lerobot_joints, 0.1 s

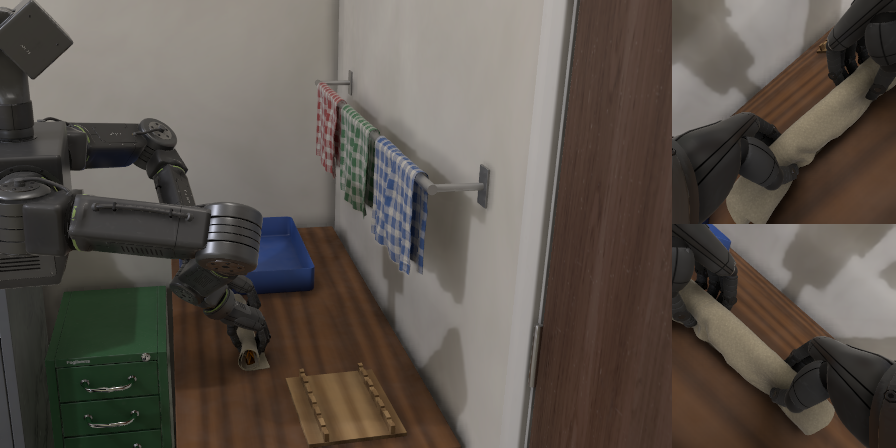R joints 89 20 -128 118 25 -67 125, 439 -15 21, 4 12 -99, 100 5 5, 13, tips 13 27 103, 18 53 105, 3 54 105, -10 51 102, -23 52 92. L joints 82 47 -121 123 17 -54 100, 445 116 21, 2 -12 -99, -98 19 -5, 18, tips 13 -27 103, 17 -58 105, 3 -56 104, -11 -53 102, -24 -55 92. Torso joints 701. Base. Camera 205 -1436 781, 26 91 -33, 96 -27 2
{"right_j1.pos": 88.7, "right_j2.pos": 20.1, "right_j3.pos": -127.6, "right_j4.pos": 117.5, "right_j5.pos": 24.5, "right_j6.pos": -67.4, "right_j7.pos": 124.6, "right_grip.pos": 17, "right_thumb_x.pos": 12.9, "right_thumb_y.pos": 27.5, "right_thumb_z.pos": 103.5, "right_index_x.pos": 17.7, "right_index_y.pos": 53.2, "right_index_z.pos": 104.7, "right_middle_x.pos": 3.5, "right_middle_y.pos": 53.6, "right_middle_z.pos": 104.7, "right_ring_x.pos": -10.3, "right_ring_y.pos": 51.3, "right_ring_z.pos": 102.5, "right_little_x.pos": -23.2, "right_little_y.pos": 52.4, "right_little_z.pos": 92.0, "left_j1.pos": 81.9, "left_j2.pos": 46.8, "left_j3.pos": -121.0, "left_j4.pos": 122.9, "left_j5.pos": 16.6, "left_j6.pos": -54.2, "left_j7.pos": 100.5, "left_grip.pos": 22, "left_thumb_x.pos": 13.2, "left_thumb_y.pos": -26.5, "left_thumb_z.pos": 103.2, "left_index_x.pos": 17.1, "left_index_y.pos": -58.0, "left_index_z.pos": 105.4, "left_middle_x.pos": 3.1, "left_middle_y.pos": -56.3, "left_middle_z.pos": 104.2, "left_ring_x.pos": -10.6, "left_ring_y.pos": -53.3, "left_ring_z.pos": 102.3, "left_little_x.pos": -23.5, "left_little_y.pos": -55.5, "left_little_z.pos": 91.7, "t1.pos": 701.3, "forward.pos": 0.0, "left.pos": 0.0, "turn_left.pos": 0.0}

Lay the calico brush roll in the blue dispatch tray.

{"right_j1.pos": 90.8, "right_j2.pos": 20.6, "right_j3.pos": -126.6, "right_j4.pos": 118.8, "right_j5.pos": 27.9, "right_j6.pos": -67.2, "right_j7.pos": 123.1, "right_grip.pos": 1, "right_thumb_x.pos": 13.8, "right_thumb_y.pos": 35.9, "right_thumb_z.pos": 100.9, "right_index_x.pos": 17.7, "right_index_y.pos": 47.2, "right_index_z.pos": 103.7, "right_middle_x.pos": 3.5, "right_middle_y.pos": 52.0, "right_middle_z.pos": 103.7, "right_ring_x.pos": -10.9, "right_ring_y.pos": 50.1, "right_ring_z.pos": 102.3, "right_little_x.pos": -23.2, "right_little_y.pos": 50.4, "right_little_z.pos": 92.0, "left_j1.pos": 85.3, "left_j2.pos": 47.2, "left_j3.pos": -121.5, "left_j4.pos": 124.1, "left_j5.pos": 21.0, "left_j6.pos": -53.7, "left_j7.pos": 99.2, "left_grip.pos": 3, "left_thumb_x.pos": 14.1, "left_thumb_y.pos": -34.2, "left_thumb_z.pos": 101.1, "left_index_x.pos": 17.1, "left_index_y.pos": -52.0, "left_index_z.pos": 103.4, "left_middle_x.pos": 3.2, "left_middle_y.pos": -55.6, "left_middle_z.pos": 104.1, "left_ring_x.pos": -10.6, "left_ring_y.pos": -52.3, "left_ring_z.pos": 102.3, "left_little_x.pos": -23.5, "left_little_y.pos": -54.5, "left_little_z.pos": 91.6, "t1.pos": 703.2, "forward.pos": 0.0, "left.pos": 0.0, "turn_left.pos": 0.0}
